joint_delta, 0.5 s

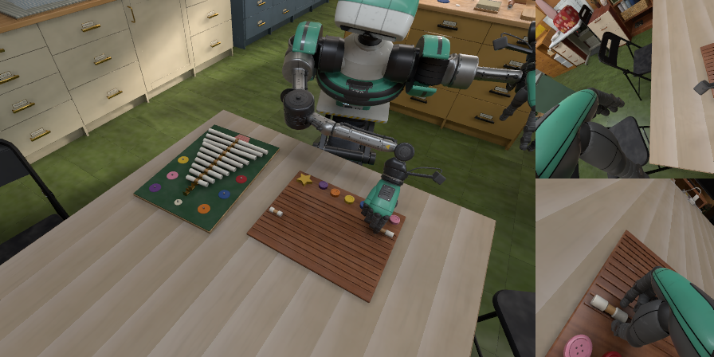R joints 94 -4 -86 71 39 -91 92, 593 122 28, 0 1 -100, 95 -30 0, 11, tips 15 29 125, 15 65 126, 6 43 75, -10 40 66, -21 39 60. L joints 116 86 -58 119 86 -99 40, 454 367 318, 0 0 -100, -98 -18 0, 96, tips 15 12 123, 21 -106 124, 4 -106 125, -13 -107 122, -28 -104 102. Torso joints 129. Base. Camera 1214 -52 760, -69 -17 -70, -26 97 2

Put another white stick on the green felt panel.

R493498497492496509499489t500505500i501495500m500500500r500500500l500500500 L500499500499500501499500
